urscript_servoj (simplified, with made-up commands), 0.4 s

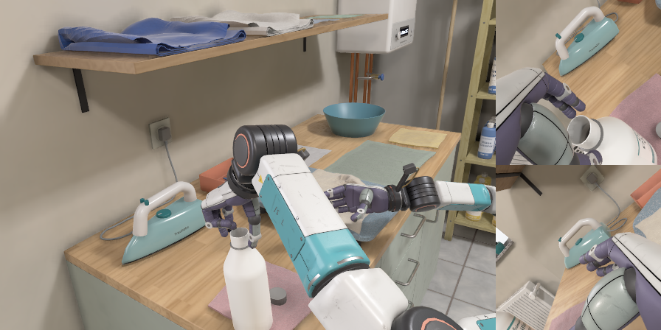R joints 86 19 -72 107 -148 29 -49, 534 229 998, -19 98 -9, 98 19 0, 93, tips 15 -10 122, 21 103 119, 4 105 123, -13 105 119, -28 102 98. L joints 31 108 8 94 101 -81 22, 463 513 1065, -2 -7 -100, -97 -26 4, 50, tips 15 -15 122, 23 -80 123, 7 -80 123, -9 -31 78, -18 -32 70. Torso joints 209. Camera -93 780 1459, 82 -43 -39, -48 -87 -5
right: servoj([1.4930, 0.3341, -1.2507, 1.8741, -2.5773, 0.5016, -0.8612])
right: rq_move(0)
right: set_thumb([0.015, -0.010, 0.122])
right: set_index([0.021, 0.103, 0.119])
right: set_middle([0.004, 0.105, 0.123])
right: set_ring([-0.013, 0.105, 0.119])
right: set_little([-0.028, 0.102, 0.098])
left: servoj([0.5364, 1.8932, 0.1349, 1.6459, 1.7705, -1.4062, 0.3816])
left: rq_move(117)
left: set_thumb([0.015, -0.015, 0.122])
left: set_index([0.023, -0.080, 0.123])
left: set_middle([0.007, -0.080, 0.123])
left: set_ring([-0.009, -0.031, 0.078])
left: set_little([-0.018, -0.032, 0.070])
set_torso([0.209])

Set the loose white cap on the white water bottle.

left: servoj([0.5335, 1.8941, 0.1364, 1.6440, 1.7714, -1.4051, 0.3804])
left: rq_move(141)
left: set_thumb([0.015, -0.019, 0.122])
left: set_index([0.023, -0.078, 0.123])
left: set_middle([0.007, -0.075, 0.123])
left: set_little([-0.018, -0.032, 0.071])
